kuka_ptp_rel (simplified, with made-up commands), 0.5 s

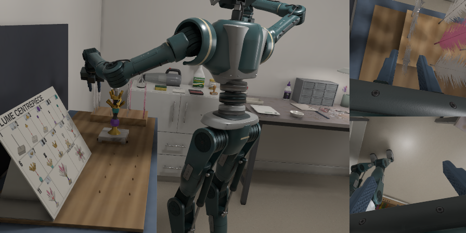R joints 17 124 -4 99 125 -99 6, 314 -475 502, 0 0 -100, 0 -100 0, 110. L joints 40 50 -32 80 -107 71 151, 570 349 186, 38 -32 -87, -64 -77 0, 32. Torso joints 490. Base. Camera -784 1070 548, 69 -66 -30, -66 -74 11

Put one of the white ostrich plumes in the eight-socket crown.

R: PTP_REL {A1 -0.05, A2 0.01, A3 0.03, A4 -0.02, A5 0.01, A6 0.01, A7 0.00}
L: PTP_REL {A1 -0.63, A2 -1.34, A3 -0.68, A4 -2.09, A5 -0.66, A6 -1.85, A7 -1.27}
